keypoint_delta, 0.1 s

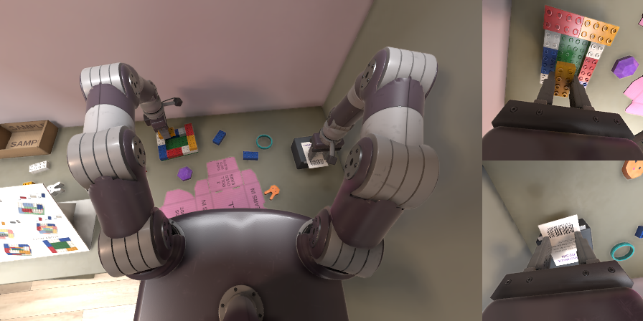R 288 744 398, 0 100 0, -100 0 -6, 46. L -305 756 513, 0 100 0, 31 0 -95, 30. Base. Head 0 63. Camera 845, 0 89 45, 100 0 0

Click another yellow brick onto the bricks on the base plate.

R500500500500500500500500500 L521505535498500511506500493 B500500500
